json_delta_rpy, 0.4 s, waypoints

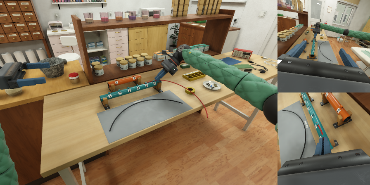R 896 144 930, -37 60 -71, 86 51 -1, 3. L 490 498 1111, 61 -79 -7, -79 -61 -5, 110. Camera 147 30 1340, 79 24 -56, 29 -96 0

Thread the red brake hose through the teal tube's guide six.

{"right": {"position": {"x": -2.9, "y": 4.8, "z": 0.2}, "rotation": {"roll": -0.1, "pitch": -0.2, "yaw": 1.5}, "grip": 0.00}, "left": {"position": {"x": 0.0, "y": -0.2, "z": 0.1}, "rotation": {"roll": 0.1, "pitch": -0.1, "yaw": 0.0}}}
